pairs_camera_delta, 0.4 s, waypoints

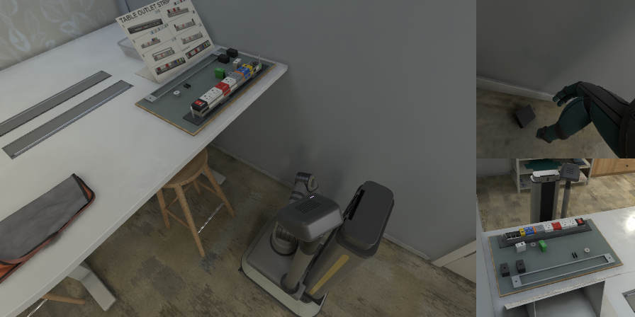R 602 330 1598, 5 64 77, 96 -25 15, 56, tips 13 5 105, 18 74 105, 3 74 105. Base. Camera 1607, -6 -64 -77

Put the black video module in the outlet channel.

position x=+20 y=+38 z=+75 rotation rx=+1.5 ry=+11.1 rz=+12.0 grip=-1 thumb thumb_x=+0 thumb_y=+1 thumb_z=+0 index index_x=+0 index_y=-1 index_z=+0 middle middle_x=+0 middle_y=-1 middle_z=+0 | base forward=+0 left=+0 turn_left=+0.0
